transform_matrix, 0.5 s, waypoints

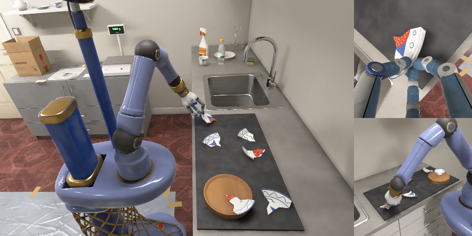R 353 397 69, 54 -2 -84, -84 4 -54, 2, tips 0 -12 146, 7 4 145, -6 4 145. Base. Camera 325 -633 767, -9 81 -57, 100 5 -7
matrix: -0.042 -0.838 0.544 0.353 -0.999 0.037 -0.021 0.397 -0.003 -0.544 -0.839 0.069; gripper: 0.002; thumb: 0.000 -0.012 0.146; index: 0.007 0.004 0.145; middle: -0.006 0.004 0.145
base: 0.000 0.000 0.000

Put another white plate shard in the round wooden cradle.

matrix: -0.303 -0.799 0.519 0.371 -0.953 0.256 -0.162 0.356 -0.003 -0.544 -0.839 0.109; gripper: 0.000; thumb: 0.000 0.000 0.140; index: 0.003 -0.003 0.141; middle: -0.002 -0.004 0.141
